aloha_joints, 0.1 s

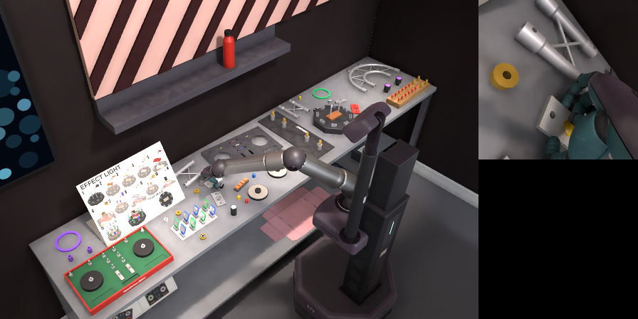R joints -56 55 -25 62 -17 45 50, 612 383 -3, 1 -20 -98, 100 1 1, 26, tips 16 18 106, 16 75 107, 6 44 74, -10 40 66, -21 39 60. Torso joints 444. Base. Camera -693 1316 1588, 57 -48 -67, -66 -76 -1
[-0.974, 0.960, -0.440, 1.089, -0.303, 0.780, 0.881, 0.27, 0.016, 0.018, 0.106, 0.016, 0.075, 0.107, 0.006, 0.044, 0.074, -0.010, 0.040, 0.066, -0.021, 0.039, 0.060, 0.444, 0.000, 0.000, 0.000]

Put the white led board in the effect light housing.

[-0.974, 0.961, -0.439, 1.089, -0.302, 0.781, 0.880, 0.10, 0.016, 0.028, 0.104, 0.017, 0.066, 0.104, 0.006, 0.044, 0.071, -0.010, 0.040, 0.063, -0.021, 0.039, 0.057, 0.444, 0.000, 0.000, 0.000]
